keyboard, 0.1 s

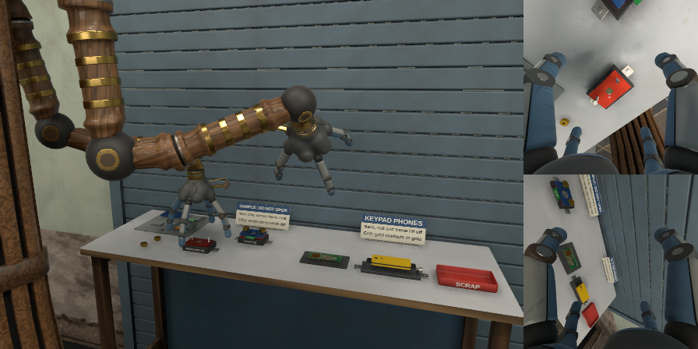R 146 221 1122, 23 59 77, 90 -43 6, 195, tips 0 -110 179, 109 0 179, 0 109 179, -109 0 179. L -219 499 1299, 0 100 0, 95 0 -31, 195, tips 0 110 179, 111 0 178, 0 -109 179, -110 0 179. Base. Camera 571, 0 23 97, 100 0 0

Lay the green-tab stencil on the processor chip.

L> a2 r2 w8 i1 l1 x11 thumb 0 -6 0 index -6 0 0 middle 0 6 1 ring 6 0 0
